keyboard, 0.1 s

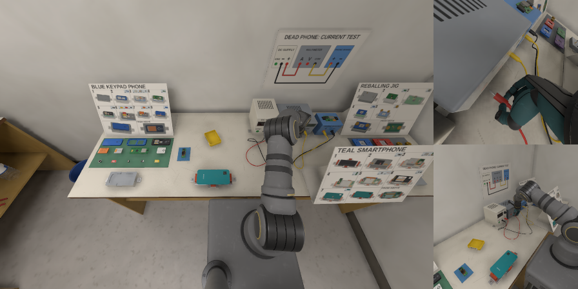R 419 705 538, -36 91 21, 92 38 -4, 2, tips 15 27 90, 16 47 92, 5 38 52. Base. Camera 737, 0 82 57, 100 0 0

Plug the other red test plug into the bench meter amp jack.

> f1 w1 x2
